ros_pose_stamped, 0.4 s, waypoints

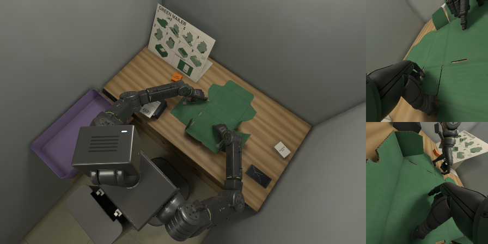R 512 -65 31, 1 1 -100, 39 92 1, 62, tips 13 -13 102, 13 88 104, 5 37 62, -9 34 56, -18 33 50. L 593 154 22, 7 -7 -99, -73 67 -10, 30, tips 12 -10 91, 13 -68 91, 5 -37 62, -8 -34 56, -18 -32 50. Base. Camera 131 -141 1223, 23 22 -95, 70 -72 1
right_pose: {position: {x: 0.5120, y: -0.0646, z: 0.0306}, orientation: {x: 0.197, y: 0.980, z: 0.006, w: 0.002}}
right_gripper: {position: 0.0624}
right_thumb: {thumb_x: 0.0125, thumb_y: -0.0128, thumb_z: 0.1018}
right_index: {index_x: 0.0129, index_y: 0.0877, index_z: 0.1039}
right_middle: {middle_x: 0.0051, middle_y: 0.0368, middle_z: 0.0624}
right_ring: {ring_x: -0.0085, ring_y: 0.0338, ring_z: 0.0556}
right_little: {little_x: -0.0182, little_y: 0.0330, little_z: 0.0503}
left_pose: {position: {x: 0.5933, y: 0.1541, z: 0.0222}, orientation: {x: -0.401, y: 0.915, z: -0.046, w: 0.021}}
left_gripper: {position: 0.0300}
left_thumb: {thumb_x: 0.0117, thumb_y: -0.0097, thumb_z: 0.0913}
left_index: {index_x: 0.0129, index_y: -0.0680, index_z: 0.0915}
left_middle: {middle_x: 0.0051, middle_y: -0.0368, middle_z: 0.0624}
left_ring: {ring_x: -0.0083, ring_y: -0.0338, ring_z: 0.0559}
left_little: {little_x: -0.0182, little_y: -0.0324, little_z: 0.0497}
base: {forward: 0.0000, left: 0.0000, turn_left: 0.000}

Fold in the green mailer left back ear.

right_pose: {position: {x: 0.5106, y: -0.0664, z: 0.0170}, orientation: {x: 0.198, y: 0.980, z: 0.000, w: -0.001}}
right_gripper: {position: 0.0471}
right_thumb: {thumb_x: 0.0136, thumb_y: -0.0044, thumb_z: 0.1037}
right_index: {index_x: 0.0136, index_y: 0.0740, index_z: 0.1068}
right_ring: {ring_x: -0.0086, ring_y: 0.0339, ring_z: 0.0563}
right_little: {little_x: -0.0178, little_y: 0.0333, little_z: 0.0504}
left_pose: {position: {x: 0.5951, y: 0.1458, z: 0.0440}, orientation: {x: -0.402, y: 0.914, z: -0.047, w: 0.020}}
left_gripper: {position: 0.0280}
left_thumb: {thumb_x: 0.0155, thumb_y: -0.0110, thumb_z: 0.0908}
left_index: {index_x: 0.0124, index_y: -0.0680, index_z: 0.0914}
left_middle: {middle_x: 0.0051, middle_y: -0.0367, middle_z: 0.0617}
left_ring: {ring_x: -0.0083, ring_y: -0.0338, ring_z: 0.0562}
left_little: {little_x: -0.0181, little_y: -0.0324, little_z: 0.0497}
base: {forward: 0.0000, left: -0.0001, turn_left: 0.000}
